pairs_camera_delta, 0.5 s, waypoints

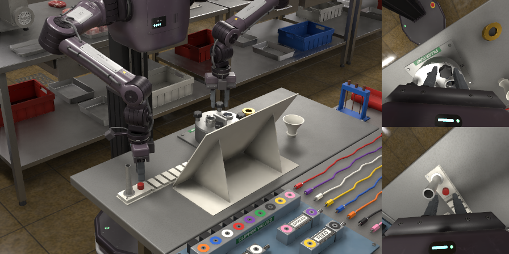R -158 144 1669, -1 88 48, -21 -47 86, 35. L 108 -89 2023, -1 88 48, 99 -5 11, 39. Base. Camera 1013, 1 -87 -49

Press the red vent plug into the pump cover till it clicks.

R: position x=+0 y=+0 z=+0 rotation rx=+0.0 ry=+0.0 rz=+0.0 | L: position x=+1 y=+1 z=+1 rotation rx=-0.4 ry=+36.0 rz=+20.0 grip=-39 | base forward=+0 left=+0 turn_left=+0.0
